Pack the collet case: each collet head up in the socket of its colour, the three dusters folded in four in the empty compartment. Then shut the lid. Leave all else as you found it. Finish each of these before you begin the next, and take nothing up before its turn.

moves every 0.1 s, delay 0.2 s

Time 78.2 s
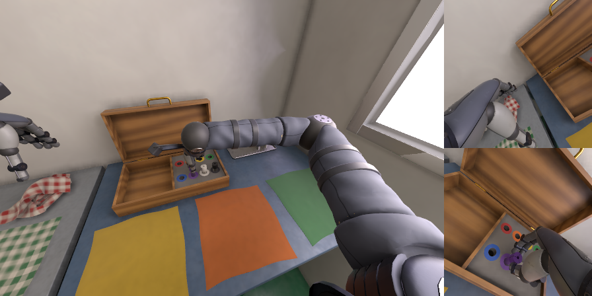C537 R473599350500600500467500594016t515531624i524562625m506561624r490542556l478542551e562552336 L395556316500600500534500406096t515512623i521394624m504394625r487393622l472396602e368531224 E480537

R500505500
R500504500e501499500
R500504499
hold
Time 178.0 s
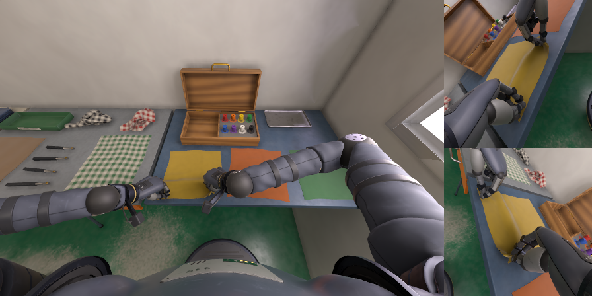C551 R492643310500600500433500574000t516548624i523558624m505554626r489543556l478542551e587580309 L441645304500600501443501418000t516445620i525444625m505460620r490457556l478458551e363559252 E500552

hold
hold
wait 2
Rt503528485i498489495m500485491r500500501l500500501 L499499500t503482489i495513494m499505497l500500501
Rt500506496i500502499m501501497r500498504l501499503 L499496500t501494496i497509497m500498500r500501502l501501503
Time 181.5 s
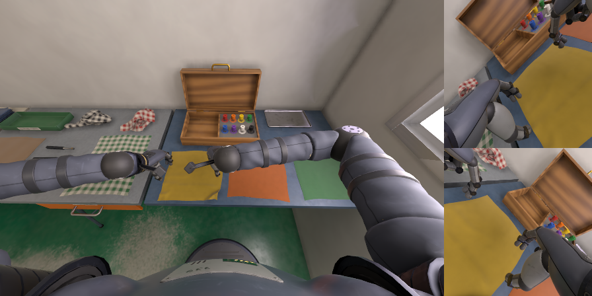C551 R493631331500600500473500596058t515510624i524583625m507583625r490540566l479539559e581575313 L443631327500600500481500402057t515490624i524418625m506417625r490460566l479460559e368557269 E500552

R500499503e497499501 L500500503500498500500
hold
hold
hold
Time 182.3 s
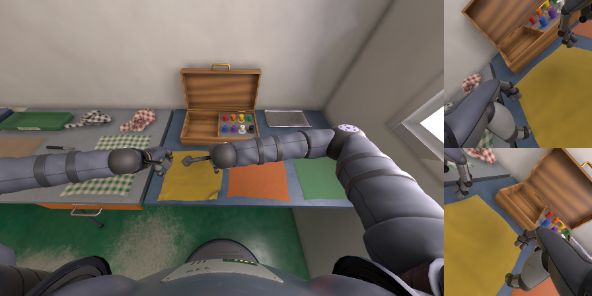C551 R493631334500600500482500598058t515510624i524583625m507583625r490540566l479539559e579575314 L443631330500600500489500401057t515490624i524418625m506417625r490460566l479460559e370558273 E500552

R503514497501504500500 L502514503500502500500
R503516496500504500500 L502516503
R503517497 L501517502
R502517498500501500500 L501517501
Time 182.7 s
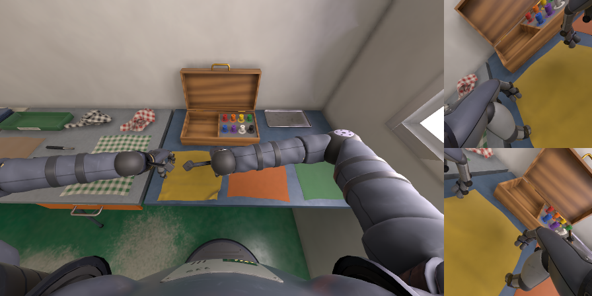C551 R494637332500600500487500599058t515510624i524583625m507583625r490540566l479539559e578579313 L444638332500600500486500401057t515490624i524418625m506417625r490460566l479460559e371561275 E500552

R501515499 L501514501
R500512499e498503499 L500511500
R500508499 L500508500
R500504500 L500506500
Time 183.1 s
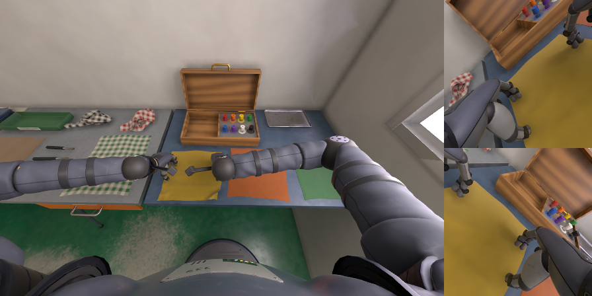C551 R495644331500600500488500599058t515510624i524583625m507583625r490540566l479539559e578583311 L444644332500600500486500401057t515490624i524418625m506417625r490460566l479460559e372564276 E500552

R500503500
Lm500499501
Li500499500
Lm500499501
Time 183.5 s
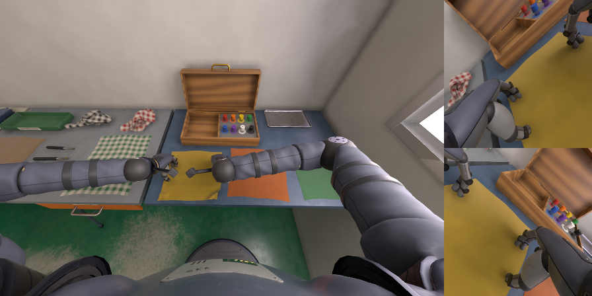C551 R495645332499600500488500599058t515510624i524583625m507583625r490540566l479539559e578583311 L444645333500600501486501401057t515490624i524417625m506418625r490460566l479460559e373565277 E500552

Rt500505500i500496500m500496500 Lt500495500i500504500m500504500
Rt500506500i500495500m500495500 Lt500494500i500505500m500505500
Ri500495500 Li500505500
Rt500505500i500495500m500495500 Lt500495500i500505500m500504500
Rt500504500i500495500m500496500 Lt500496500i500505500m500504500
Rt501504500i500495500m500496500 Lt500496500i500505500m500504500
Rt501504500i500495500m500496500 Lt500496500i500505500m500504500
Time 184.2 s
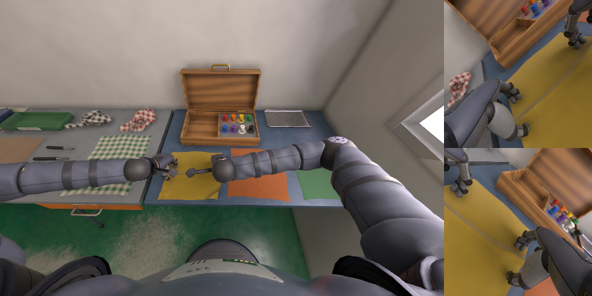C551 R495645332499600500488500599047t514515624i524577625m507577625r490540566l479539559e578583311 L444645333500600501486501401046t515484624i524423625m506423625r490460566l479460559e373565277 E500552

Ri500495500m500496500 Lt500496500i500505500m500504500
Rt500504500i500495500m500496500 Lt500496500i500505500m500504500
Rt500504500i500495500m500496500 Lt500496500i500505500m500504500
Ri500495500m500496501 Lt500496500i499505500m500504500
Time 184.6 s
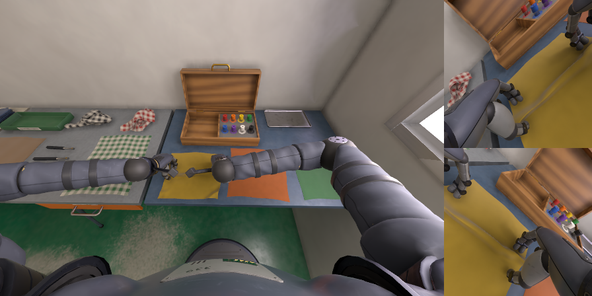C551 R495645332499600500488500599038t515519624i524572625m507572625r490540566l479539559e578583311 L444645333500600500486501401037t515481624i524428625m506428625r490460566l479460559e373565277 E500552

R501502500t500504501i500494500m500496501 Lt500496500i499505500m500504500
Rt500504500i500494500m500495500 Lt500496500i500505500m500504500
Rt500504500i500494500m500495500 Lt500496500i500506500m500504500
Rt500506500i500494500m500495500 Lt500496500i500506500m500504500
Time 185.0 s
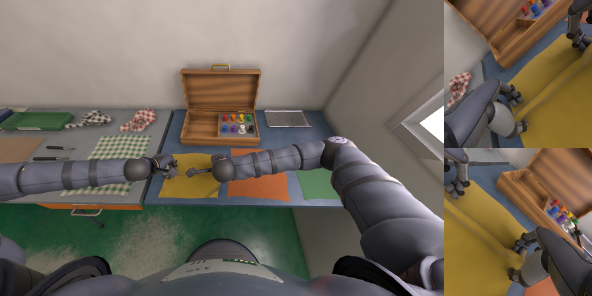C551 R495645332499600500488500599030t515522625i524566626m507567625r490540566l479539559e578583311 L444645333500600501486501401029t515477624i524433626m506433625r490460566l479460559e373565277 E500552

Ri499494500m500495500 Lt500496500i500506500m500504500
Rt500505500i499494500m500495500 Lt500495500i500506500m500504500
Rt500506500i499493500m500495500 Lt500495500i500506499m500504500
Rt500506500i500493500m500495500 Lt500495500i499506499m500504500
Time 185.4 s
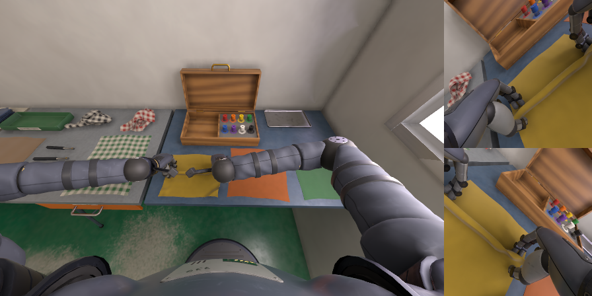C551 R495645332499600500488500599018t515527625i524559626m507561625r490540566l479539559e578583311 L444645333500600501486501401019t515473624i524439626m506438625r490460566l479460559e373565277 E500552

Rt500506500i500493499m500495500 Lt500495500i499506500m500504500
Rt500506500i500492499m500494500 Lt500495500m500504500
Rt500506500m500494500 Lt500495500i500505500m500504500
Rt500507500m500494500 Lt500495500i500506499m500504500
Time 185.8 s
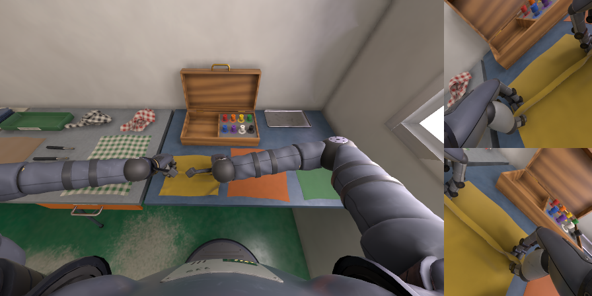C551 R495645332499600500488500599006t515533625i524552626m507555626r490540566l479539559e578583312 L444645333500600500486500401008t515467624i524446626m506443625r490460566l479460559e373565277 E500552

Rt500504499i499498499 Lt500495500i500506499m500505500
Rt502519494i497491497m499492496r500500499l500500499 Lt500494500m500505500
Rt504534485i495485493m497485491r500500497l500500497 Lt500498500m500505500
Rt506544477i493481490m497480487 Lt500498499m500506499
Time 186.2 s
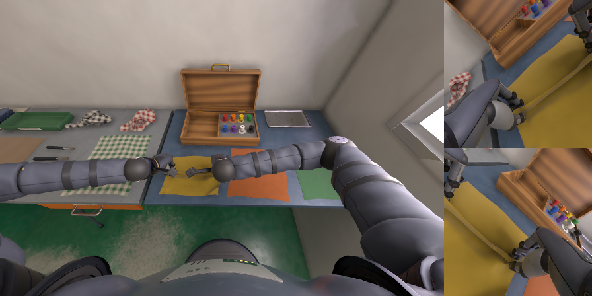C551 R495645332499600500488500599001t515534626i524548625m507550626r490540566l479539559e578583312 L444645333500600500486500401001t515464625i524451625m506447626r490460566l479460559e373565277 E500552

Rr500500497 Lt501487496i498505498m499505497
Rr500500497l501501498 Lt503472489i496512495m499511493r500500498l500500498
Rl501501498 Lt505459480i493517491m498516489r500500497
Rr500500497l501501498 Lt505457477i492518490m497517489l500500497
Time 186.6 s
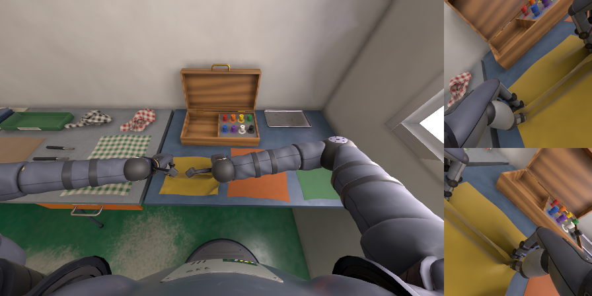C551 R494645332499600500488500599000t514536625i523547625m506549625r490540563l479539557e578583311 L444645333500600500486500401000t515465625i524452625m506450625r490460566l479460559e373565277 E500552

Rr500500497l500500498 Li491517491r500500497
Rm498482488l500500498 Lr500500497l501499498
Rr500501497l500500498 Li492519490l501499498
Rl500501498 Li492520490r500500497l500499498
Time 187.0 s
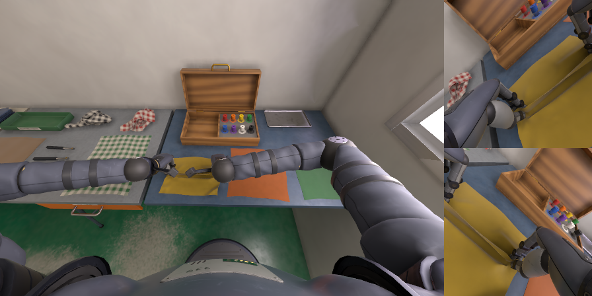C551 R494645332499600500488500599000t514536625i523546624m506549625r490540559l479540554e578583311 L445645333500600500486500401000t515461625i525451625m507450625r491460562l479460556e373565277 E500552

Ll500500498
R502502500r499501499 Lm497517489r499499497l500500498
R501499500l500501499 L498499500l500500498
R501495501r499501499 L498495500l500499498
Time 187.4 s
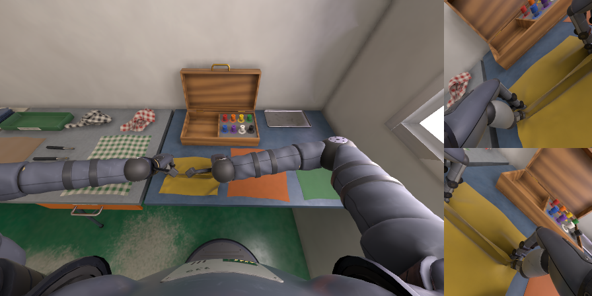C551 R494645332499600500488500599000t514536625i523546624m506549625r490541557l479541552e578583311 L445645333501600500486500401000t515461625i524452625m507450625r490460559l479460553e373565277 E500552

R501489501500500499500r500502499 L498490500r500499499e498492499
R502484500 L499485500r500499499
R501481500 L499480500r500499499
R501478501 L499477500r500499499
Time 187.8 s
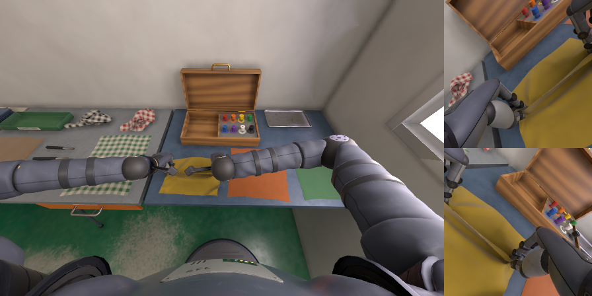C551 R494641331500600500488500599000t514537625i523546624m506549625r490543556l478542551e578581312 L445641332501600500486500401000t515461625i524452625m507450625r490458557l478459552e372562276 E500552

R501476500e501487504 L499476500r500499499
R501476501e501484505 L499476500l500500499
R501476502 L499476501
R500476503 L499476503
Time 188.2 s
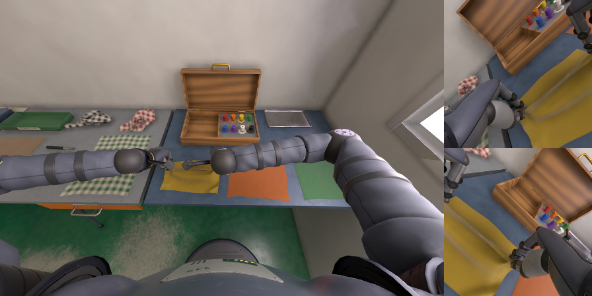C551 R494631332500600500488500599000t514537625i523546624m506549625r490543556l478542551e579576314 L445631332501600500486500401000t515461625i524452625m507450625r490457556l478458551e371558275 E500552

R501478507 L500477507
R501480512 L500479512
R501484517 L500483517
R500488520 L499488521e505491510
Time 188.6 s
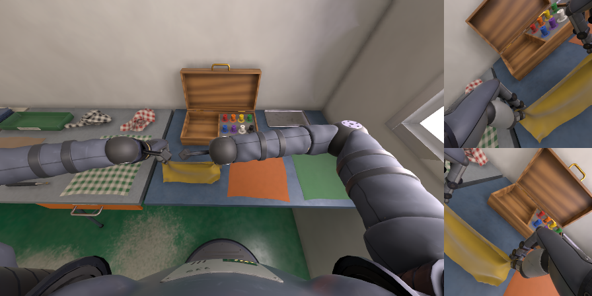C551 R494621335500600500488500599000t514537625i523546624m506549625r490543556l478542551e579571315 L445621335500600500486500401000t515461625i524452625m507450625r490457556l478459551e371555275 E500552

R501491522 L499491522
R501493524 L500492523
R501496524 L500495524
R501498524e500495501 L500498524
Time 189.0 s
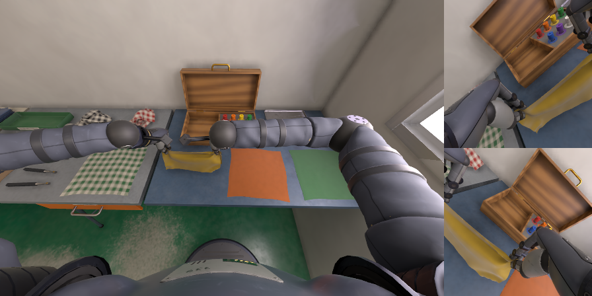C551 R494617344500600500488500599000t514537625i523546624m506549625r490543556l478542551e579568316 L445617344500600500486500401000t515461625i524452625m507450625r490457556l478459551e373552279 E500552

R501500525e499496501 L499500524
R501501525e499497501 L500501524
R501503524e497499501 L500502524
R501504522e497500501 L499504522
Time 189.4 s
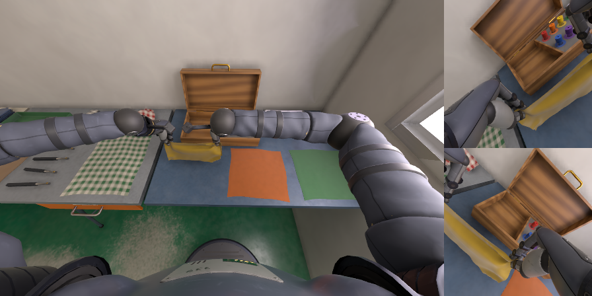C551 R494617354500600500488500599000t514537625i523546624m506549625r490543556l478542551e578566316 L445617355500600500486500401000t514461625i524452625m507450625r490457556l478459551e377552285 E500552

R500509513504500500500 L499509513504501500500
R500515502508500500500 L499515502508500500500
R500516490509500500500 L499516490509500500500
R501515482509500500500 L499515482509500500500
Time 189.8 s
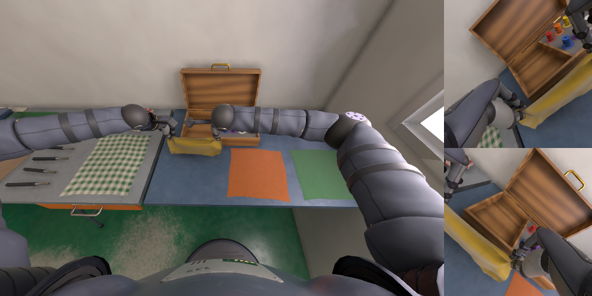C551 R494620360500600505488495599000t514537625i523546624m506549625r490543556l478542551e577568316 L445621361500600505486505401000t514461625i524452625m507450625r490457556l478459551e378554287 E500552

R501514478509500500500 L499513477509500500500
R500512477510500500500 L499512476510500500500
R500511477509500499500e499510497 L499511477510500500500e491510484
R500511477508500499500e498509498 L499511477509500500500
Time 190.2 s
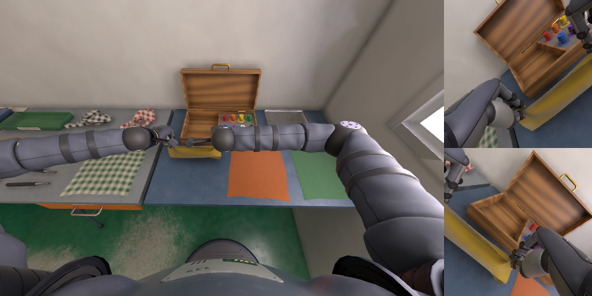C551 R494626352500598519488481597000t514537625i523546624m506549625r490543556l478542551e578574314 L445626353500598519486519403000t514461625i524452625m507450625r490457556l478459551e374560280 E500552

R500513478508500500500e497512497 L499512477508500500500
R500514479509500500500e496515496 L499514478508500500500
R500514480509500500500e494515496 L499515479508500500500
R500515480508500500500 L499516480509500500500
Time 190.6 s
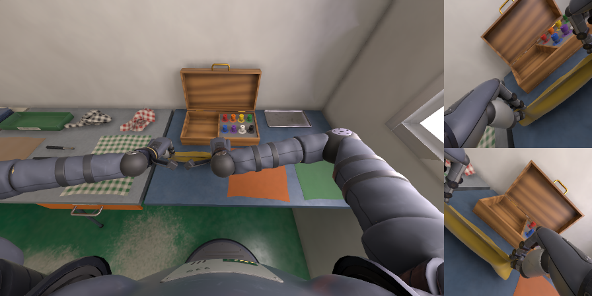C551 R494631344500595530488470595000t514537625i523546624m506549625r490543556l478542551e578578313 L445631345500595530486530406000t514461625i524452625m507451624r490457556l478459551e372564276 E500552

R500515481507500499500 L499515482508500500500
R500514483507500499500 L499514483507500500500
R500512487506500500500 L499512486506500500500
R501510489505500500500 L499510488505500500500
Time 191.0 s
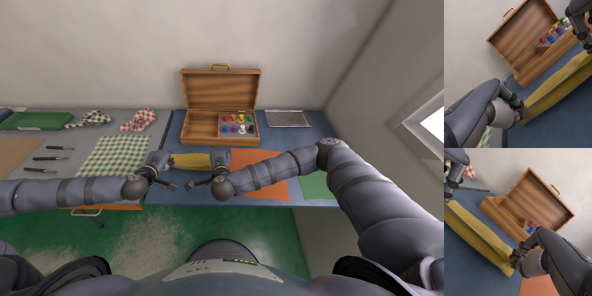C551 R494637336500591542488458590000t514537625i523546624m506549625r490543556l478542551e574586311 L445637336501591542486542410000t514461625i524452625m507451624r490457556l478459551e371571270 E500552

R501507492504500500500 L499507492504500500500
R500505495 L500505495
R500503498501500499500 L500503498501500500500
hold
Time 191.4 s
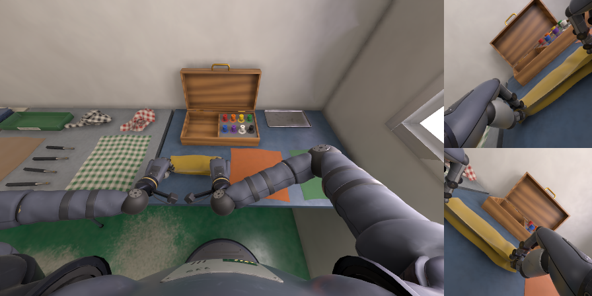C551 R494641332500588547488453587000t514537625i523546624m506549625r490543556l478542551e573590309 L445641333501588548486547413000t514461625i524452625m507451624r490457556l478459551e371574269 E500552

R501500500500500500500 L499500500
hold
hold
hold
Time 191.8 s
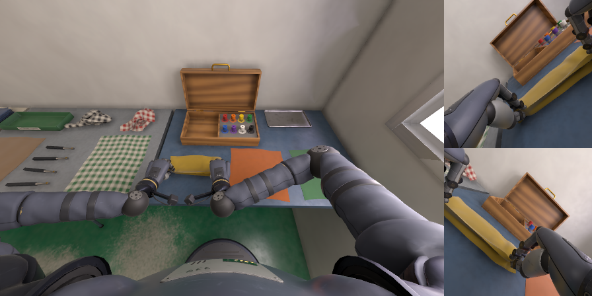C551 R494641332500588548488452587000t514537625i523546624m506549625r490543556l478542551e572590309 L445641333501588548486548413000t514461625i524452625m507451624r490457556l478459551e371574268 E500552

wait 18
R500499498499500500500 L499499498499500500500
R500498496498500500500e499496502 L499498496
R500498494497500500500 L499497494498500501500
R501497493497500500500 L500497492496500501500
R501497491496500500500 L500497491495500500500
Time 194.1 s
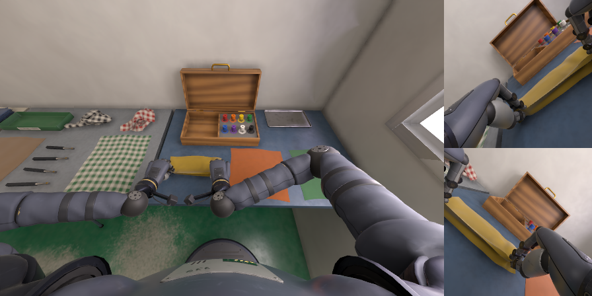C551 R494641331500589546488454588000t514537625i523546624m506549625r490543556l478542551e572590310 L445641331501588547486547413000t514461625i524452625m507451624r490457556l478459551e370573268 E500552

R501496490495500500500 L500497490495500500500
R500498489495500499500 L499498489495500500500
R500500488496500500500 L499499489496500500500
R500501488497500500500 L499501489497500500500
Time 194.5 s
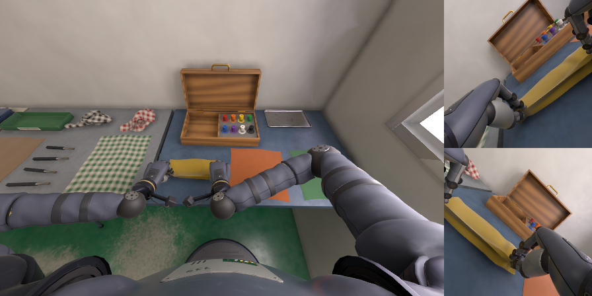C551 R494640327500591541488459590000t514537625i523546624m506549625r490543556l478542551e573590309 L445640328501591541486541410000t514461625i524452625m507451624r490457556l478459551e370572266 E500552

R501502490497500500500 L500503489497500500500
R500503491 L499503490497500501500
R500503492498500500500e498501500 L499503492e499498500
R500503493 L499503494499500500500
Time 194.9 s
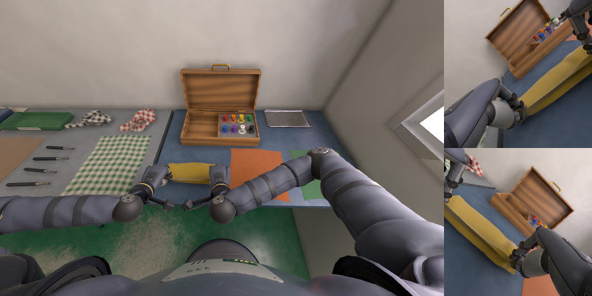C551 R494640322500593536488464593000t514537625i523546624m506549625r490543556l478542551e572592308 L445640322501593536486536408000t514461625i524452625m507451624r490457556l478459551e369571264 E500552

R501502496499500500500 L500502496499500500500
L500501497499500500500
hold
hold
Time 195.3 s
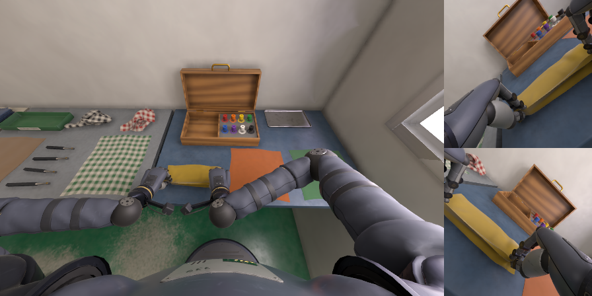C551 R494641319500594535488466593000t514537625i523546624m506549625r490543556l478542551e572592308 L445641320500594535486535407000t514461625i524452625m507451624r490457556l478459551e369571264 E500552

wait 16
Ri493483491
Rt505533484i496489494m499488492r500499501l501499501 Lt505467484i495513494m498511493r500500501l500500501
Rt502509495i501508501m500507498r500497503l501498503 Lt502492496i499494500m499493499r500501504l501502503
Rt501484500i501527502m501524501r500496507l501497506 Lt501517500i502475502m500479501r500502508l501502505
R501499500t502476501i501526501m501528501r500499506l500499505 Lt500524500i502473500m500475501r500502505l501502507
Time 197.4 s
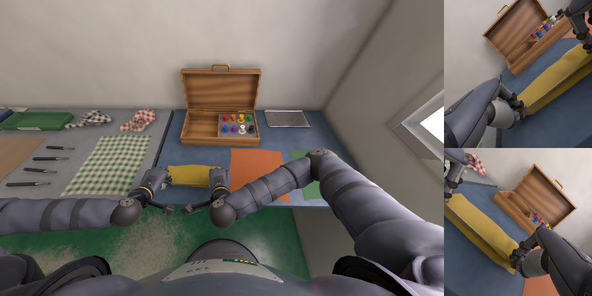C551 R494641319500594534488466593000t513538624i522549625m505551625r490542557l479541552e572592308 L445641320500594534486534407000t515460624i523450626m508449624r490458557l478459552e368571264 E500552

R500499500t501474501i500521499m501523501r500500504l500499503 Lt500527501i500476499m499477501
Rt500488500i499511499m500510500r500500502l500500502 Lt500514500i498489498m499489500r500500502
Rm500502500r500500502l500500502 Lt500504500r500500502l500500502
Ri500502500r500500502 Li499500500
